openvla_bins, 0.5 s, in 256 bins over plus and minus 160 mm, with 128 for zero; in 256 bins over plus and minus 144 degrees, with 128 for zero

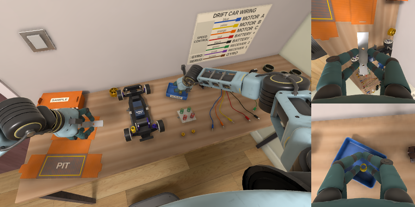R 142 -92 834, -11 13 98, 98 -17 13, 0, tips 19 -8 130, 19 5 131, -19 16 131, -19 -14 131. L -246 74 512, 15 20 97, -4 -98 20, 18, tips 19 17 131, 19 -17 131, -19 -16 131, -19 17 131. Base. Head -17 53. Camera 656, 0 -60 -80

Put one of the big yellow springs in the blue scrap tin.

128 129 129 128 128 128 66 128 115 129 128 145 130 128 137 129 128 117 129 128 128 128 128 128 128 6 128 128 128 128 128 128 128 128 128 128 128 128 128 128 128 128 128
